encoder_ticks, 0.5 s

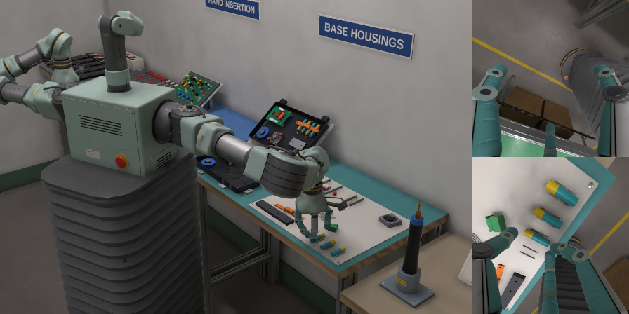R joints 88 116 -110 128 -129 83 16, 178 -528 818, 4 -2 -100, -90 43 -4, 38, tips 0 -65 147, 7 4 147, -7 3 147. L joints 113 96 -79 138 -128 151 -72, 220 420 1041, 0 0 -100, 56 -83 0, 142, tips 0 82 147, 71 -41 147, -71 -41 147. Torso joints 328. Base. Camera -1076 -988 1711, 78 44 -44, 48 -88 -2
3046,3364,795,3499,585,2993,2226,38,0,-65,147,7,4,147,-7,3,147,3335,3144,1150,3617,596,3764,1232,142,0,82,147,71,-41,147,-71,-41,147,328,0,0,2048

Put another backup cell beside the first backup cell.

3049,3358,773,3495,579,2974,2239,41,0,-69,147,6,3,147,-7,4,147,3335,3144,1150,3617,596,3764,1233,142,0,82,147,71,-41,147,-71,-41,147,328,0,0,2048
